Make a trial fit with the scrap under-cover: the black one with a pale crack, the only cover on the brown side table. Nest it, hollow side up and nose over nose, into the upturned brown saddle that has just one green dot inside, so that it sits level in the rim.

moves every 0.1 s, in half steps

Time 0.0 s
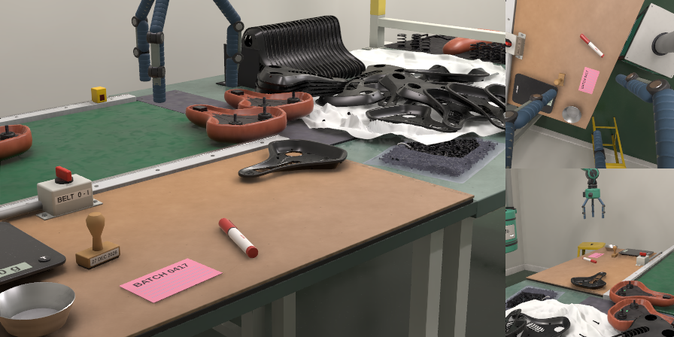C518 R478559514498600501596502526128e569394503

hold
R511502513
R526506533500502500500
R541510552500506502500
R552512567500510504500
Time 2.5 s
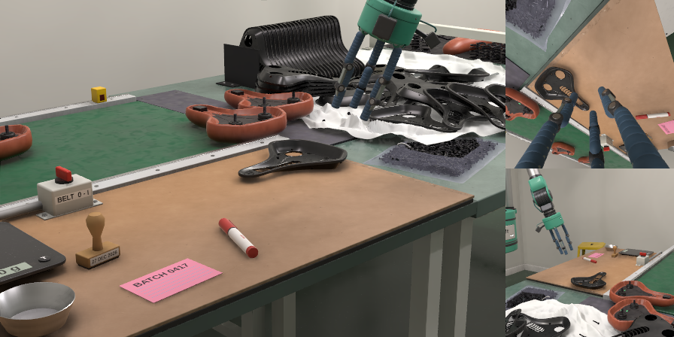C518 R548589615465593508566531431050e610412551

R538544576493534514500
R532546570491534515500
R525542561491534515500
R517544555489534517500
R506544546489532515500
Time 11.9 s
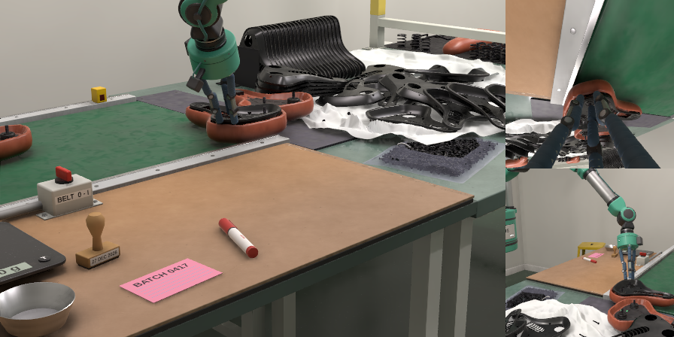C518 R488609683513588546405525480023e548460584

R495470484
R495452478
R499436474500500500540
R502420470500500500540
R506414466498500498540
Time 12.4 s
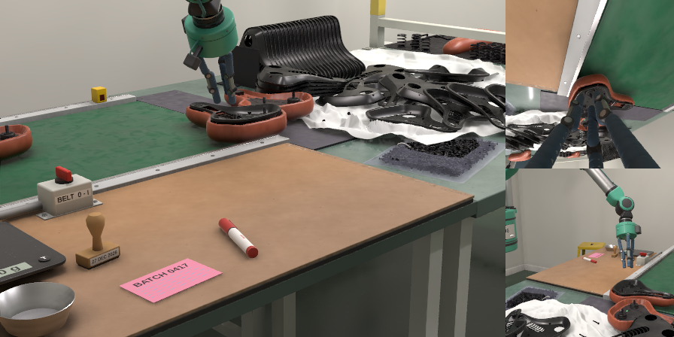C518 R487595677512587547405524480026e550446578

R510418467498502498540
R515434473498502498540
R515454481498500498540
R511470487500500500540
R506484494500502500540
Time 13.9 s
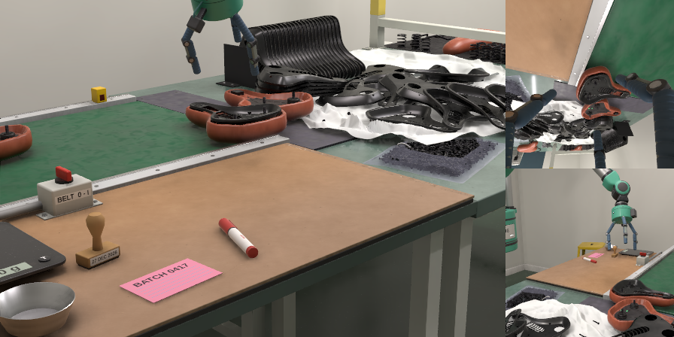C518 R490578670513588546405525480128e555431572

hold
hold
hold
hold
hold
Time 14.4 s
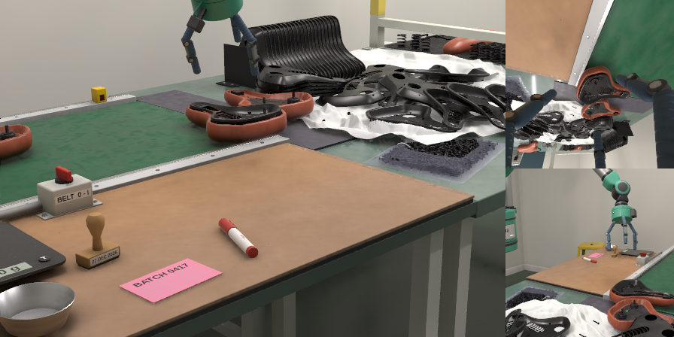C518 R490578670513588546405525480128e555431572

done
